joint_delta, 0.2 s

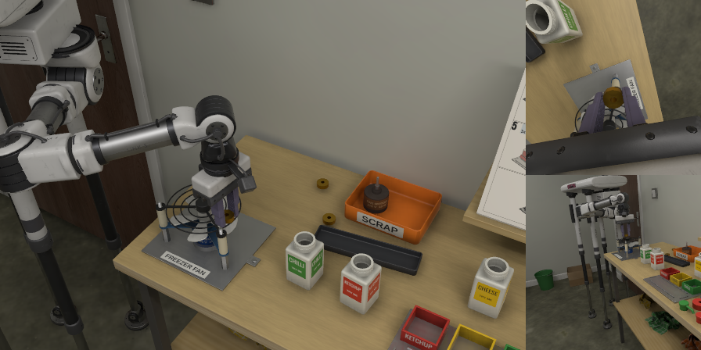R joints 88 97 -79 104 100 -99 -132, 638 -283 170, 0 -1 -100, -51 -86 0, 27. Torso joints 647. Base. Camera 883 -1124 998, -15 75 -64, 99 16 -5

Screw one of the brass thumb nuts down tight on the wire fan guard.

R513493521526507480346473 T501 B500500500
